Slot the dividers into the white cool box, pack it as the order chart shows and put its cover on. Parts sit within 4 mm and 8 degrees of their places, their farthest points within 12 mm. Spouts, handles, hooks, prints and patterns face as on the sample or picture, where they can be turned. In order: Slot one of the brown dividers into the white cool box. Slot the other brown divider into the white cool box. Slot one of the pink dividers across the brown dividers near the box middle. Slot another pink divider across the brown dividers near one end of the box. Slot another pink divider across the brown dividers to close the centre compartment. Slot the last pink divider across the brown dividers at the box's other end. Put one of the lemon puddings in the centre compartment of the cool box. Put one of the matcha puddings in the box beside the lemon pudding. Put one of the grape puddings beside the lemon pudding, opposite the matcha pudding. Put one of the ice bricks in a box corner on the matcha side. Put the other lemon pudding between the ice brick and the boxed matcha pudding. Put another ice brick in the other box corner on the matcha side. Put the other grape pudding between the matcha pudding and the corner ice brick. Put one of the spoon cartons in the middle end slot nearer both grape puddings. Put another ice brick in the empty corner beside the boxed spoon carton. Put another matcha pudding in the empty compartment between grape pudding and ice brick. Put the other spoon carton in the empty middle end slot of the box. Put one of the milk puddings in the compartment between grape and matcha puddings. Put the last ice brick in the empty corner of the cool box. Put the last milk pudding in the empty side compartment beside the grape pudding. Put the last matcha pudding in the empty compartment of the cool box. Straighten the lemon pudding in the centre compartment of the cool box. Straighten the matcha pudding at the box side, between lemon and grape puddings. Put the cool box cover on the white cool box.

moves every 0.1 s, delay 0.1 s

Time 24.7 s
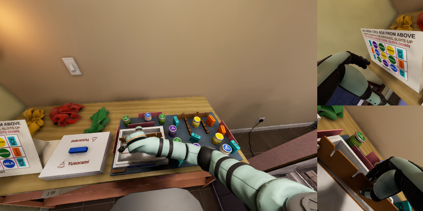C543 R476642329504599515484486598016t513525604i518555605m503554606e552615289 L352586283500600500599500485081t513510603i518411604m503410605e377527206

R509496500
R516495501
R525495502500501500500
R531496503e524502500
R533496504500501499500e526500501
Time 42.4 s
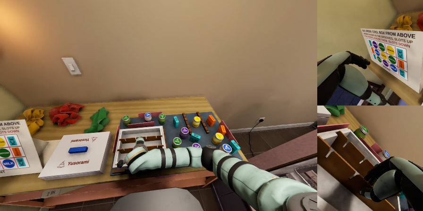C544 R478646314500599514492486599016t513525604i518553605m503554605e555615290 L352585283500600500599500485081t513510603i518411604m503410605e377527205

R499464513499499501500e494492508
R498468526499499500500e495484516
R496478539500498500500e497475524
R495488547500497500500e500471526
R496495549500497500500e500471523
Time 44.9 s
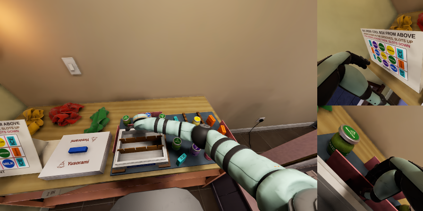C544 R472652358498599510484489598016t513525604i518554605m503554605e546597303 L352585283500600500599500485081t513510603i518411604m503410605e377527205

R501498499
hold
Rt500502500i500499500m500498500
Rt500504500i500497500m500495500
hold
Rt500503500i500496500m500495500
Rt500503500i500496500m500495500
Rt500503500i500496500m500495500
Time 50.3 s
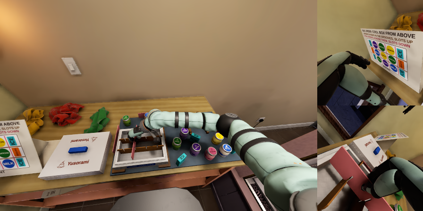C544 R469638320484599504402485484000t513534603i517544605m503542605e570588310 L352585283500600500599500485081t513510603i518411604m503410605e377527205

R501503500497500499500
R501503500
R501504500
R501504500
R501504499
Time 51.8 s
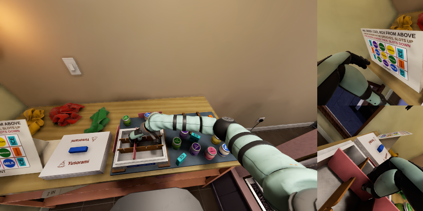C543 R469644321484599501402485484000t513535603i517544605m503543604e567592309 L352585284500600501599500485081t513510603i518411604m503410605e376527206

R500498501500500500500
R500490500
hold
Ri498477486m502485491
hold
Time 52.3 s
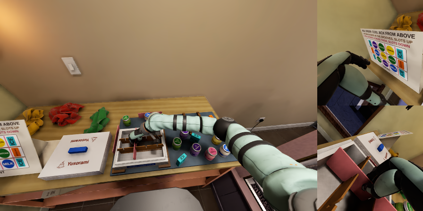C544 R469645320485599501402485484000t513535603i518544605m502543605e568592307 L352585283500600500599500485081t513510603i518411604m503410605e377527205

hold
hold
hold
hold
hold
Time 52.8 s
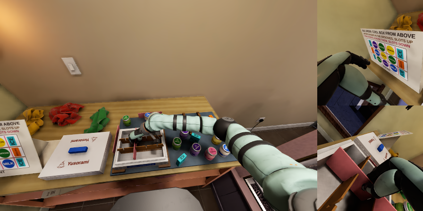C544 R469645321485599501402485484000t513535603i517544605m504543605e568592308 L352585283500600500599500485081t513510603i518411604m503410605e377527205

R502498499
R502500499500499500500
R502503499500498500500
R501504499500498500500
R501504499
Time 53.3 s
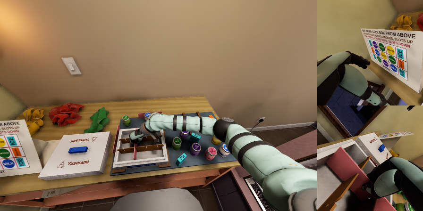C544 R470646321485599501403485482000t513535603i517544605m504543605e568592308 L352585283500600500599500485081t513510603i518411604m503410605e377527205

R501504499
R501504499
R501503499
R501502499
R501501499
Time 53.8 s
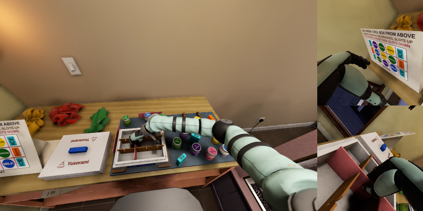C544 R470648321485599501403485482000t513535603i517544605m504543605e567594307 L352585283500600500599500485081t513510603i518411604m503410605e377527205

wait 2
Rt502518491i499488494m500492495
R501499499t500499500i500499500m500499500
Ri500501500m500501500
Rt500499500i501502500m500502500
Rt500499500i500502500m500502500
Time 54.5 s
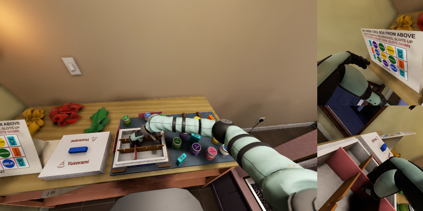C544 R470648321485599501403485482000t513532603i517545605m504545606e567594307 L352585283500600500599500485081t513510603i518411604m503410605e377527205

Rt500498500i500503500m500503500
R501498499t500494500i500506500m500507500
R501495499t500494501
R501488500t500496501
R502480500499501499500
R504468499499502499500
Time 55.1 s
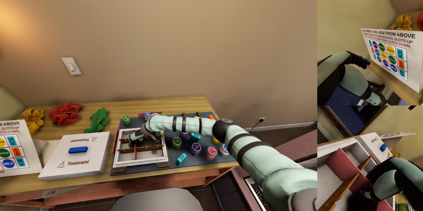C544 R470646321485599501403485482013t513527604i517552605m504552606e568593307 L352585283500600500599500485081t513510603i518411604m503410605e377527205

R510460500499506498500
R526467503499516498500
R542479505500525500500
R550489505500530501500
R552496506499532500500
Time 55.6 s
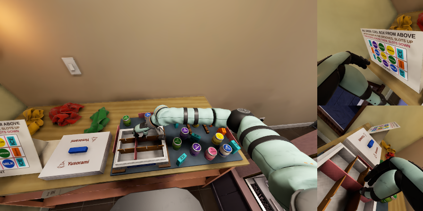C544 R481631322488599503401488505014t513526604i517552605m504552606e581582310 L352585283500600500599500485081t513510603i518411604m503410605e377527205

R551499507499533500500
R551499507500533500500
R551499507500533500500
R551500507500533499500
R551500507500533499500
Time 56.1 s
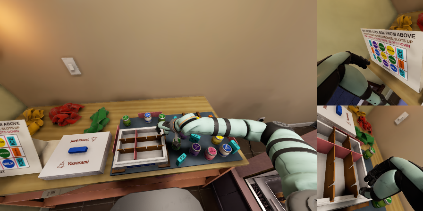C544 R508630327491599509423487562014t513526604i517552605m504552606e604585296 L352585283500600500599500485081t513510603i518411604m503410605e377527205

R551500507500533500500
R552500507500533500500
R552500508500533499500
R551500508500533499500
R551500507499533499500
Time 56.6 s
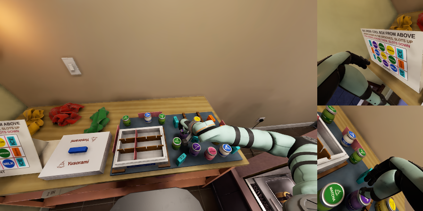C544 R536630332498599513473487596014t513526604i517552605m504552606e616586284 L352585283500600500599500485081t513510603i518411604m503410605e376527206

R552500507499533499500
R552500507500533499500
R552500507500533499500e506497492
R552500508499533499500e505495495
R551500508499533500500e503497496
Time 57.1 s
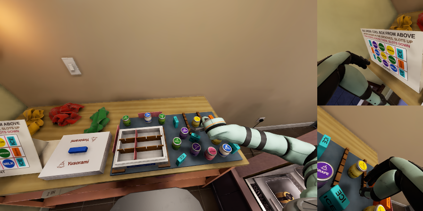C544 R565629336506599512534487593014t513526604i517552605m504552606e622585276 L352585283500600500599500485081t513510603i518411604m503410605e376527206

R551501508500533499500e502498498
R552501507499533499500
R552500507499533500500
R552500507499534500500
R551501507499533500500
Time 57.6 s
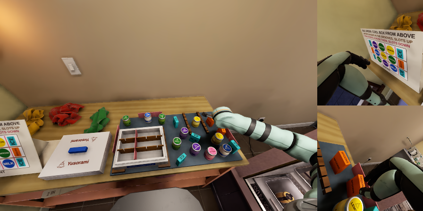C544 R593630341511599506582487556014t513526604i517552605m504553606e624582275 L352585283500600500599500485081t513510603i518411604m503410605e376527206

R547504507499530500500
R540508505500525500500
R524513502500516501500
R509515500501506502500
R502510499
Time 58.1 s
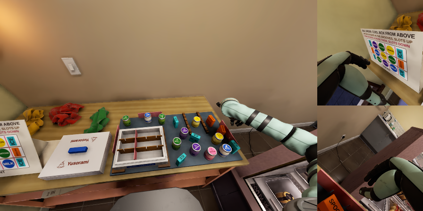C544 R615633345512599501599488510014t513526604i517552605m504553606e622582277 L351585283500600500599500485081t513510603i518411604m503410605e376527205

hold
hold
hold
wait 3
R499499499
hold
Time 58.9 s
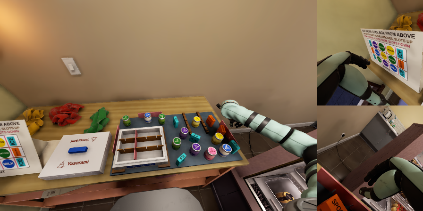C544 R615636345511599501599489510014t513526604i517552605m504553606e622584276 L352585283500600500599500485081t513510603i518411604m503410605e376527205

hold
hold
R501505499500501500500
R501512498
R500519498500500501500
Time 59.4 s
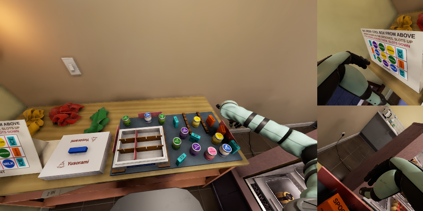C544 R615638345511599501599489509014t513526604i517552605m504553606e622584277 L352585283500600500599500485081t513510603i518411604m503410605e376527205

R500524499
R500522499
R500518499500500500500
R500513499
R501508498
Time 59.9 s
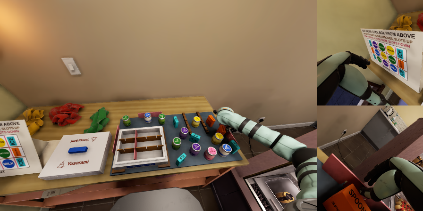C544 R615650344510599501599490509014t513526604i517552605m504553606e619590277 L352585283500600500599500485081t513510603i518411604m503410605e376527205

R500503498
R500500499
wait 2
Rt500503500i500498500m500496499
Rt500505500i500496500m500494499
Rt500505500
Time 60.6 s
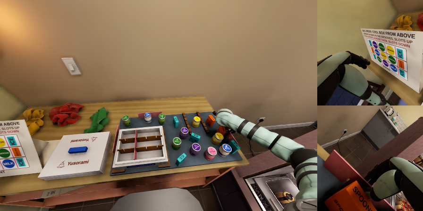C544 R615651344510599501599490509013t513527604i517552605m504552606e618591276 L352585283500600500599500485081t513510603i518411604m503410605e376527205

Rt500505500i500496500m500495500
Rt500504500i500496500m500496500
Rt500504500i500496500m500496500
Rt499500500i500495500m499500500
Rt500501500m500499500
